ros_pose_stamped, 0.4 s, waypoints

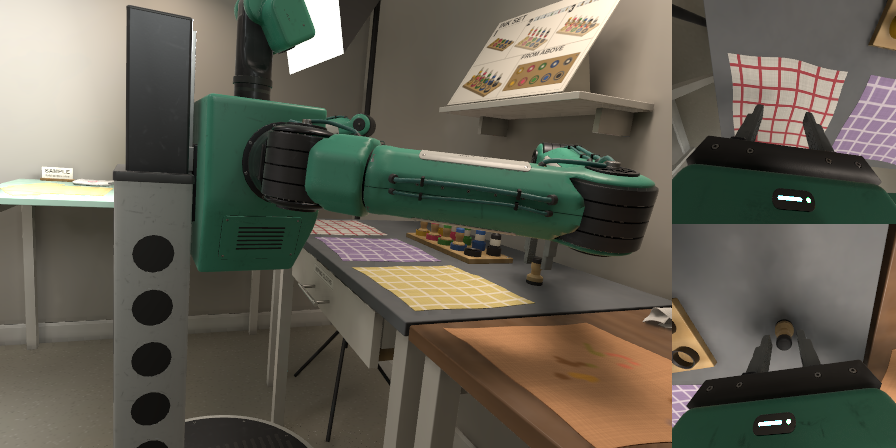R 616 -246 850, 0 1 -100, -10 -100 -1, 37. L 500 375 920, 0 0 -100, -10 -99 0, 59. Base. Camera -150 -858 1040, 42 89 -17, 91 -42 8
right_pose: {position: {x: 0.6164, y: -0.2455, z: 0.8502}, orientation: {x: -0.999, y: 0.049, z: 0.003, w: 0.003}}
right_gripper: {position: 0.0371}
left_pose: {position: {x: 0.5001, y: 0.3749, z: 0.9198}, orientation: {x: 0.999, y: -0.052, z: -0.001, w: 0.002}}
left_gripper: {position: 0.0592}
base: {forward: 0.0000, left: 0.0000, turn_left: 0.000}

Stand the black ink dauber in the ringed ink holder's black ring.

right_pose: {position: {x: 0.6159, y: -0.2453, z: 0.8389}, orientation: {x: -0.999, y: 0.046, z: 0.003, w: 0.000}}
left_pose: {position: {x: 0.4997, y: 0.3760, z: 0.9190}, orientation: {x: 0.999, y: -0.052, z: -0.001, w: -0.001}}
